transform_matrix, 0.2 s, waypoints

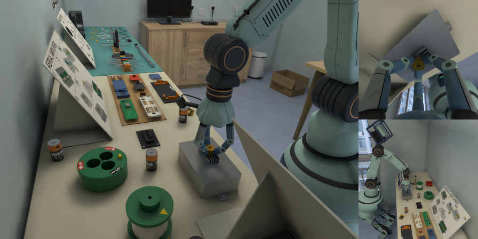R 328 128 906, 0 1 -100, -71 -70 -1, 19, tips 0 -18 146, 16 9 146, -15 9 146. Base. Camera 401 634 1287, 2 -86 -51, -100 -6 6
matrix: 0.701 -0.713 0.004 0.328 -0.713 -0.701 0.006 0.128 -0.001 -0.007 -1.000 0.906; gripper: 0.019; thumb: 0.000 -0.018 0.146; index: 0.016 0.009 0.146; middle: -0.015 0.009 0.146
base: 0.000 0.000 0.000

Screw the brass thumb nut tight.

matrix: 0.630 -0.777 0.005 0.328 -0.777 -0.630 0.005 0.128 -0.001 -0.007 -1.000 0.906; gripper: 0.005; thumb: 0.000 0.003 0.134; index: -0.010 -0.008 0.128; middle: 0.009 -0.004 0.130
